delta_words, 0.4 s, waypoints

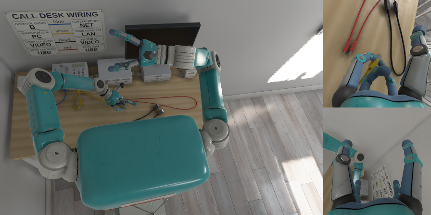R -59 566 468, -100 7 6, 6 4 100, 126, tips 0 -73 123, 72 0 123, 0 72 123, -72 0 123. L -44 1142 557, 63 77 -12, 76 -64 -14, 58, tips 0 88 114, 10 0 122, 0 17 79, -10 0 122. Base. Camera 1196, 13 89 44, 99 -15 0

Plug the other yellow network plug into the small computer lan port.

R right 0 L right 13 down 24 near 17 cw 3 tipleft 2 close 1t500499500i482500488m500500500r520500487 B500500500
